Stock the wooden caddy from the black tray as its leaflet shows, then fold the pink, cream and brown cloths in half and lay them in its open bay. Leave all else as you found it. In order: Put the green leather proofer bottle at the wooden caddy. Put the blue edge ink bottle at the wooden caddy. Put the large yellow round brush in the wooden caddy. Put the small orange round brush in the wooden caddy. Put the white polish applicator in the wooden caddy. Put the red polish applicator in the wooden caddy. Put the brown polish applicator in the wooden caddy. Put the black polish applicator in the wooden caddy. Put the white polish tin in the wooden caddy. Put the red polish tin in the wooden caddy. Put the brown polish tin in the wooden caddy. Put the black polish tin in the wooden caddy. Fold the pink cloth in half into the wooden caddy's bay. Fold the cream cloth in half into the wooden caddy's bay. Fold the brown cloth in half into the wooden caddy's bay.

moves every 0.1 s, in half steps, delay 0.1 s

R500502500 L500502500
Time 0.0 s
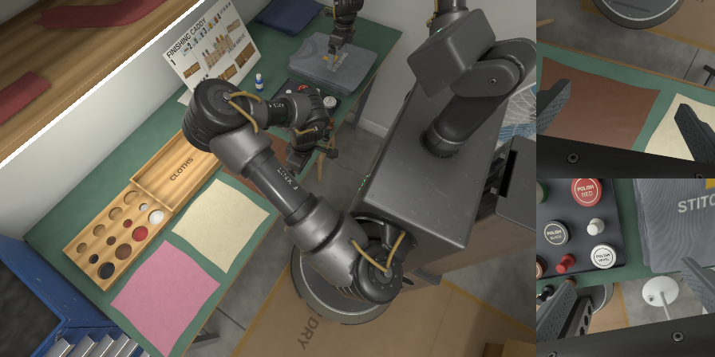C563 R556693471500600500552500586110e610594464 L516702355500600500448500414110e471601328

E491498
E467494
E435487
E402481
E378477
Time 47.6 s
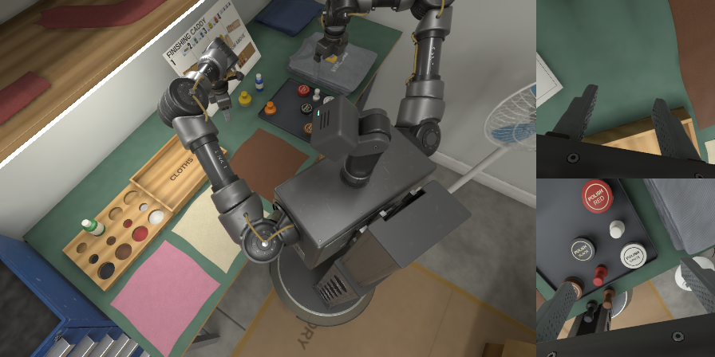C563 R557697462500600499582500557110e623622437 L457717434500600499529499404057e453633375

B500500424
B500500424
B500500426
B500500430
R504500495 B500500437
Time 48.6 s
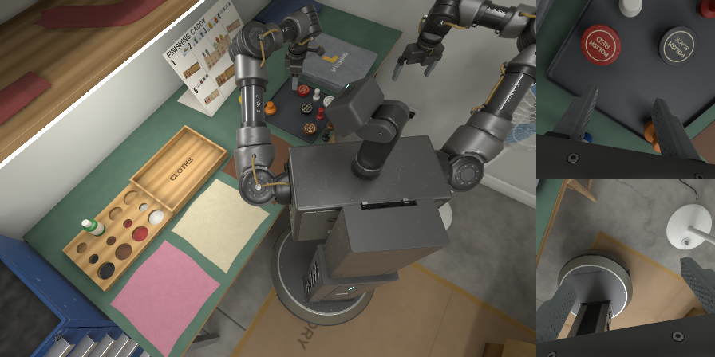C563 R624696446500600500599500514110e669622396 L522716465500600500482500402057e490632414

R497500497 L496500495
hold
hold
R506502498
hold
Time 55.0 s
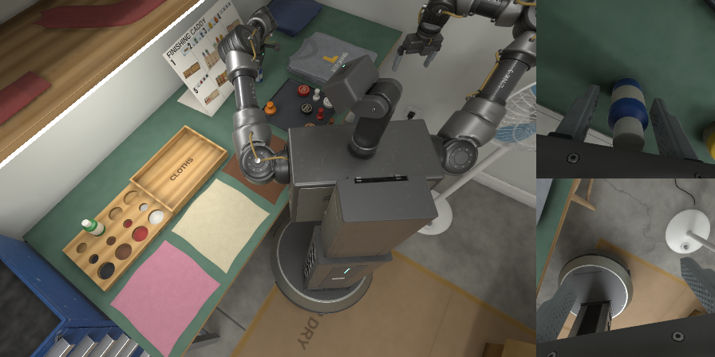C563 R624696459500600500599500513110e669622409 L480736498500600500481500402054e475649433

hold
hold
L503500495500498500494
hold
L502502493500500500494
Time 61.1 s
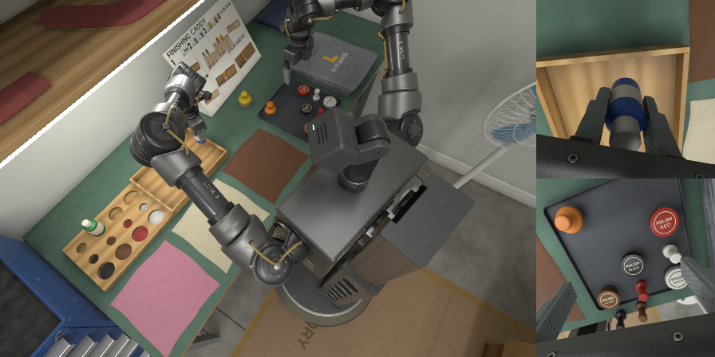C563 R514696455500600500563500578110e579623452 L424716397500600501560501420033e435631335

L506500503 B500500523
R508500501 B500500511
R510502503 L508500503 B506500502
B519500499
L501504504498500500500 B532500500
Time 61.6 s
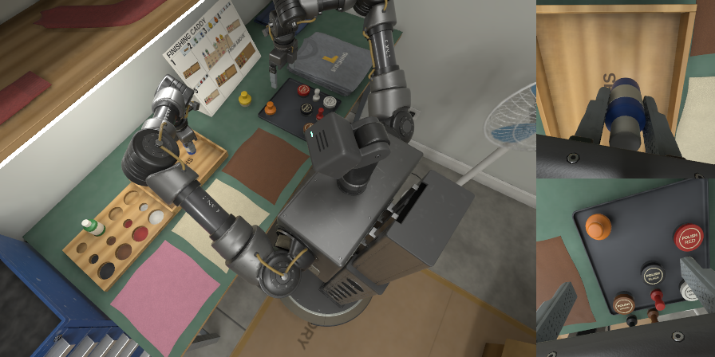C563 R506696454500600500559500581110e571622455 L419715391500600501565501424033e432631333

B540500502
B539500502
B528500503
B513500502
hold
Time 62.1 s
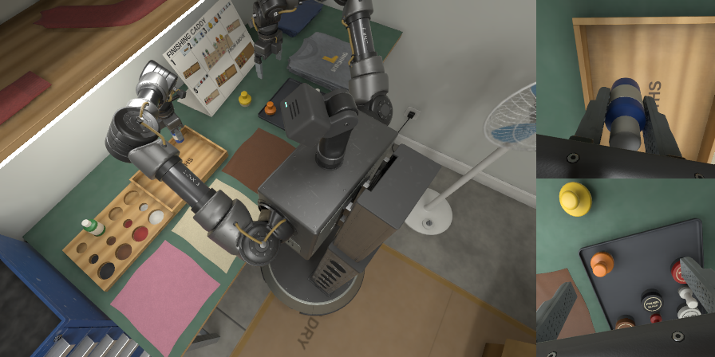C563 R489696466501600500558499581110e555621464 L403717403501600500565499424033e418631339

hold
hold
hold
R486508502 L490514501
hold
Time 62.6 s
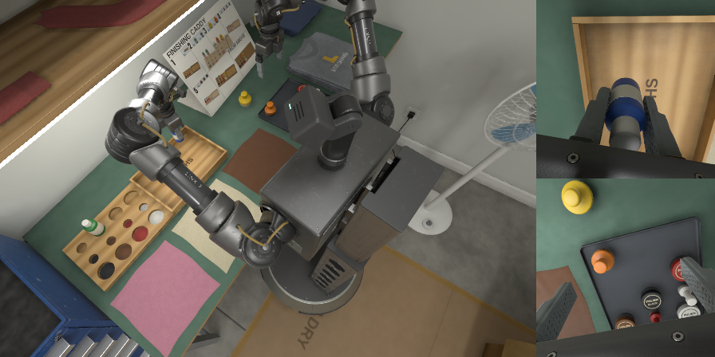C563 R492696465500600500558500581110e556621464 L406715403500600500565501424033e418631340

hold
hold
hold
hold
L496504487500498500500
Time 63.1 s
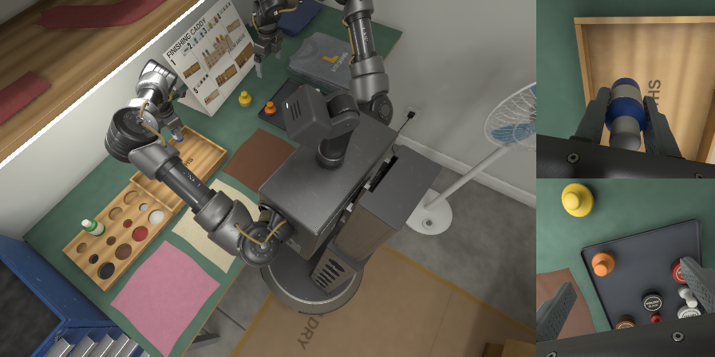C563 R492696466500600500559500581110e556621464 L406716403500600500565500424033e418631341

L491500475500496500500
L485500458500492500500
L477502443500490500500
L469504429500486500500
L462502419500484500500
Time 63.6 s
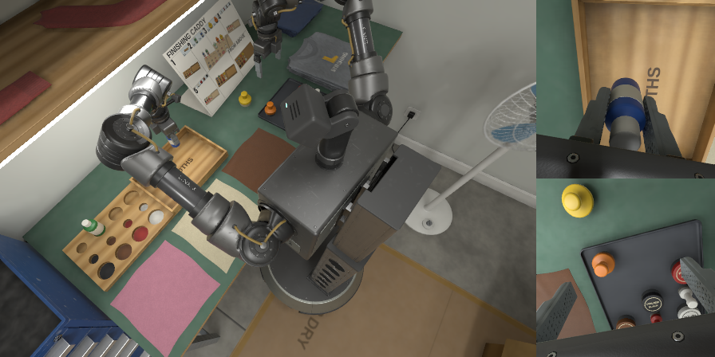C563 R492696466500600500558500581110e556621464 L401716395500600500569500428033e412631331

L457502408500482500500
L456504400500482500500
L455504397498480500500
L453504397498480500500
L454504399500480500500
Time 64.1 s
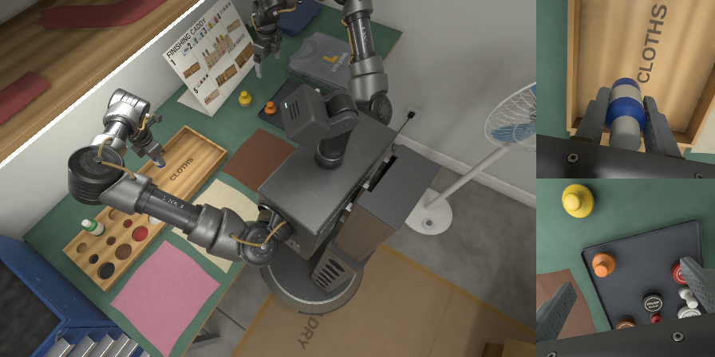C563 R492696466500600500558500581110e556621464 L390717372500600500580500439033e403631308

L454504399500480500500
L454504399500480500500
L452504399498480500500e490510436
L452506401498480500500e493512441
L450506403500478500500e495514445
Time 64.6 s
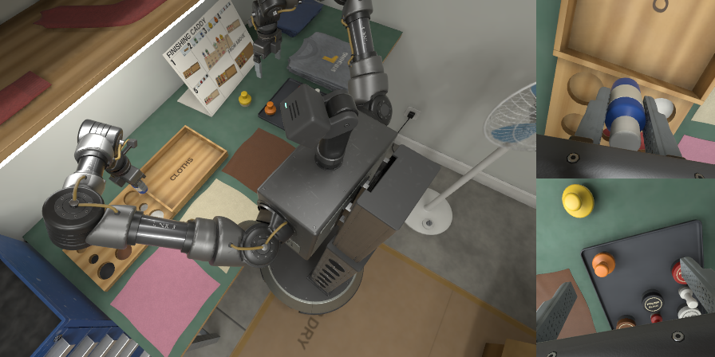C563 R492696466500600500558500581110e556621464 L378718347500600500589500454033e399634286

L448508403500478500500
L444508402500476500500
L444510404498476500500
L446510404498476500500
L445510406500478502500
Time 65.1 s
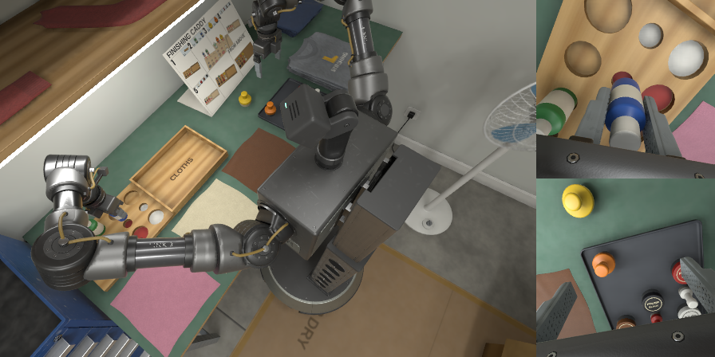C563 R492696466500600500558500581110e556621464 L364720323501600500596499473033e399638270

L443510406500476502500
L441510412500474502500
L435508423500474502500
L426508450498480502500
L419508484498488500500
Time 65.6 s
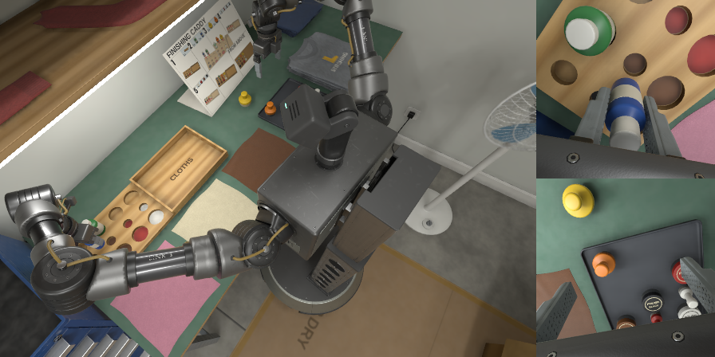C563 R492696466500600500558500581110e556621464 L346722301501600500600499495033e399643266

L426506509
L441506521500498502500
L459504521500498502500
L476504517e485554619
L491502511e488552591
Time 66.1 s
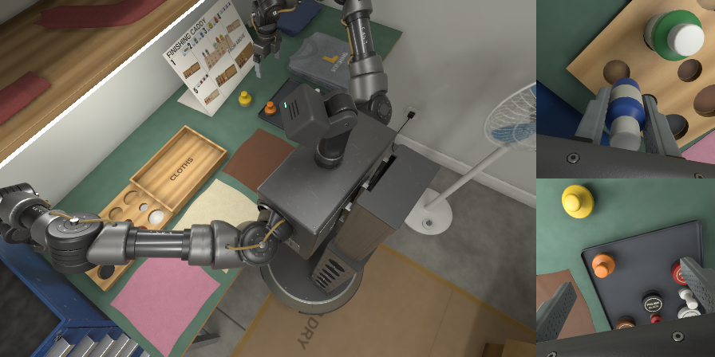C563 R492696466500600500558500581110e556621464 L331723304501600500600499498033e394649290

Le493538556
hold
hold
hold
hold
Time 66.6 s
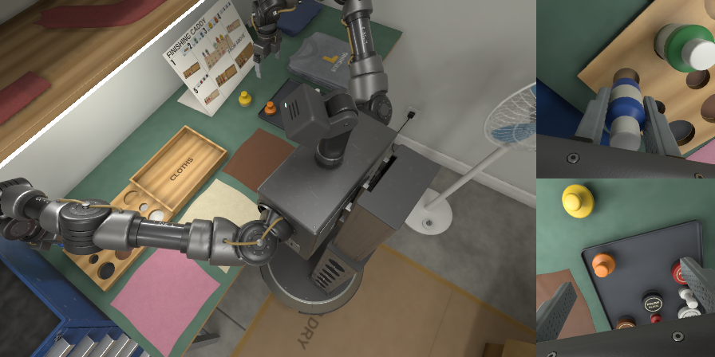C563 R492696466500600500558500581110e556621464 L330723305501600500600499498033e393652294

L512516498e499508508
L512528498500500502500e497512490
L512536498e498512488
L510534497502498502500e497512494
L510522497
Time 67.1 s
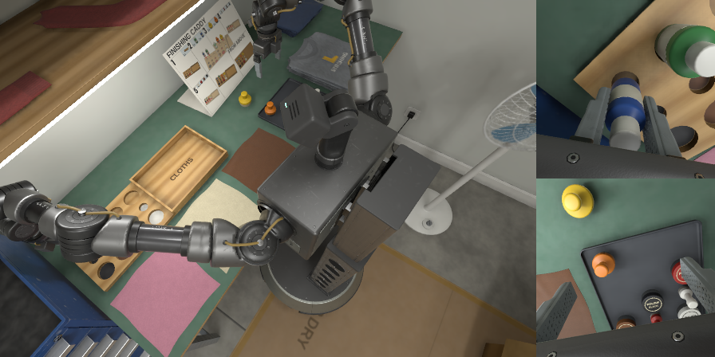C563 R492696466500600500558500581110e556621464 L331728305500600499600500498033e393652288

L508508499
hold
hold
hold
hold
hold
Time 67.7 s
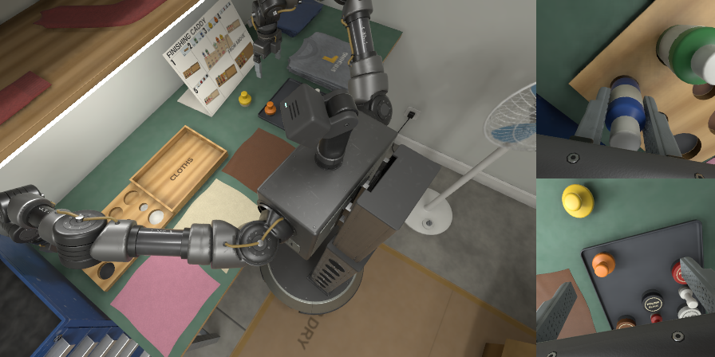C563 R492696466500600500558500581110e556621464 L331730305500600500600500499033e393652287

L506502497
hold
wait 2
L508504497
L508508497
L508512497
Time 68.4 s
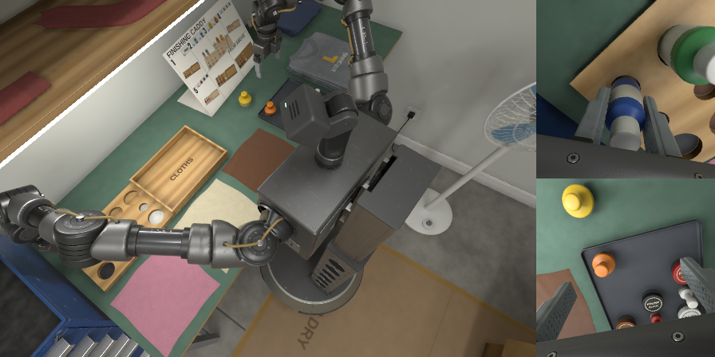C563 R492696466500600500558500581110e556621464 L330730305500600500600500499033e393652287

L508512497
L508512497
L508512497
L508514497
L508514497
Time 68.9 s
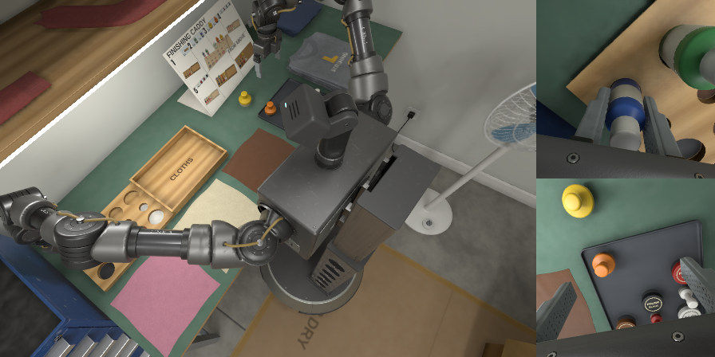C563 R492696466500600500558500581110e556621464 L331733305500600500600500499033e393654287

L508512497
L508512497
L506512497
L506502497
hold
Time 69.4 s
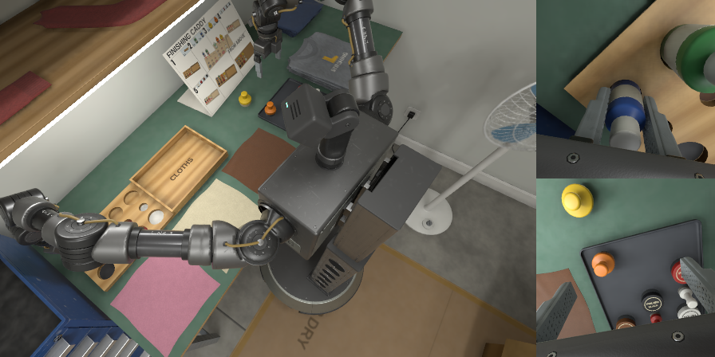C563 R492696466500600500558500581110e556621464 L331734305500600500600500499033e392654287

hold
L508502499
hold
hold
L508502497500500500521
hold
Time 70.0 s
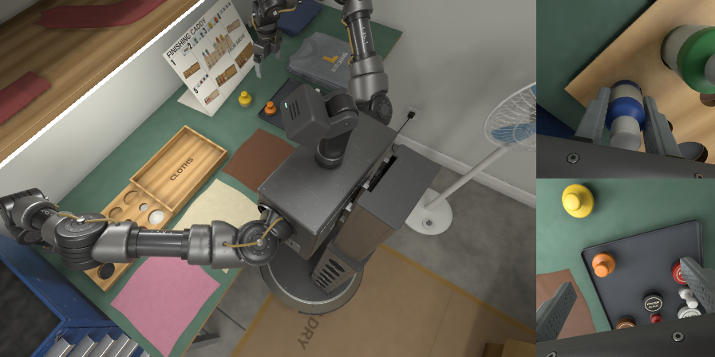C563 R492696466500600500558500581110e556621464 L330734305500600500600500499033e392654287

hold
hold
hold
hold
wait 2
L508492499
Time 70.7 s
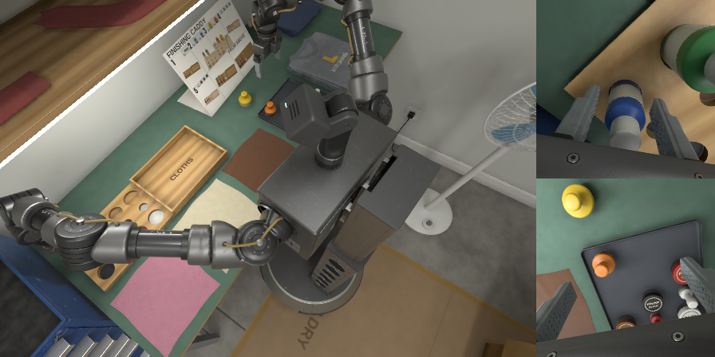C563 R492696466500600500558500581110e556621464 L331734305500600500600500499054e392654286

L508480499
L508466499
L508456497
L508442497500500500500
L513436496500502498500e503496557
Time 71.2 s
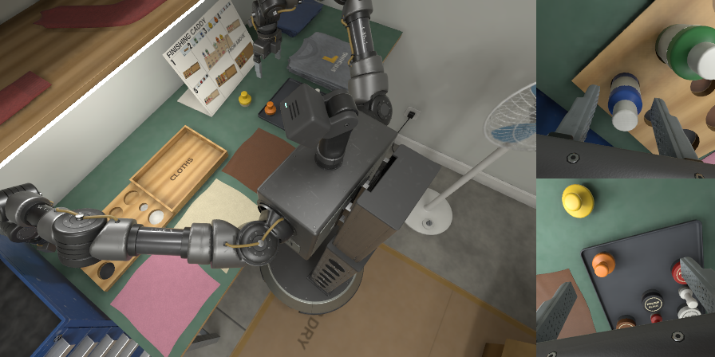C563 R492696466500600500558500581110e556621464 L331725305500600500600500499054e394649289

L531440494500506498500e508476515
L553454493500510500500e511460459
L574472489500516500500e519458416
L586486491500520500500e521474414
L590496505500520500500e517486434
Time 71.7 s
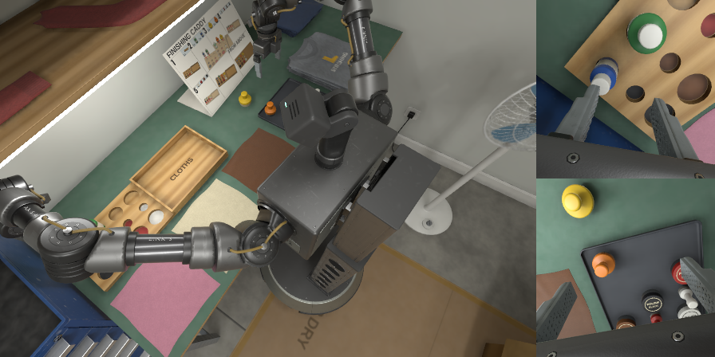C563 R492696466500600500558500581110e556621464 L342714304499600500599501488054e398640273

L587500525500520500500e513488463
L579500546500518500500e508480499
L569502559500518498497e503480527
L560504568500516498497
L555506574500516498500
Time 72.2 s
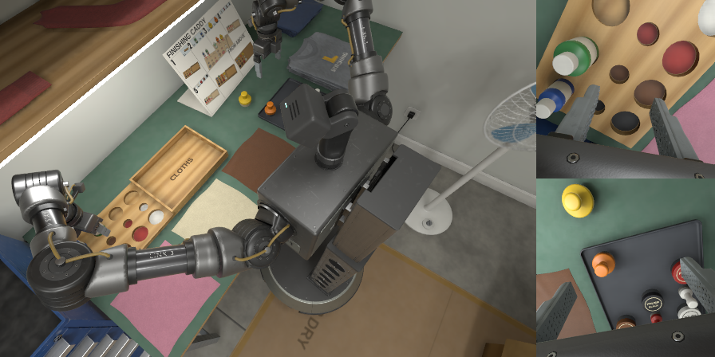C563 R492696466500600500559500581110e556621464 L360714315499600500596501472051e401636266

L553506575500514498500
L553504575500514498500
L553504573500514500500
L553504575500514500500
L549504575500514500500
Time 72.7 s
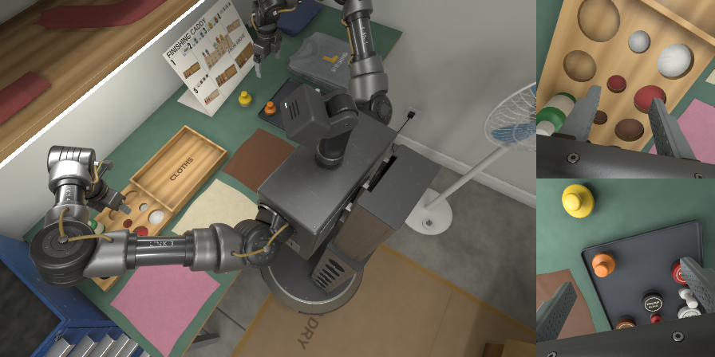C563 R492696466500600500558500581110e556621464 L372715334499600500592501461051e400634278

L547504575500514498500e498490578
L547502577502516498500
L546502579502518500497
L544504578500520500500
L542504578500520500500
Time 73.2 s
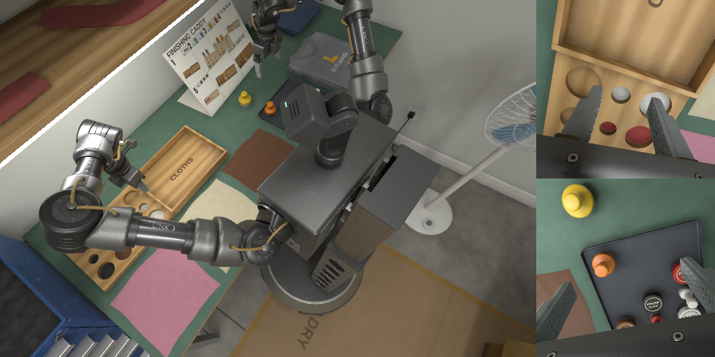C563 R492696466500600500558500581110e556621464 L383715354499600500585501448048e401631294

L542502580500518500500
L542502580502518500500
L542502578502518500500
L542502578500518500500
L542502580500518500500
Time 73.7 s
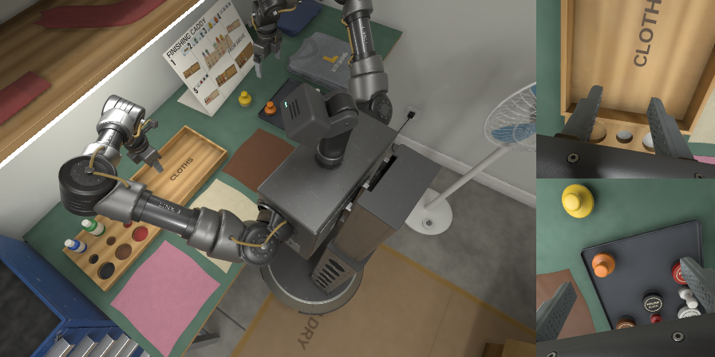C563 R492696466500600500558500581110e556621464 L393715374499600500576501435048e404630313

L542504580500518500500
L542502578500518500500e537506589
L543502576500520500500e543506590
L541502574502518500500
L538504567502516500497
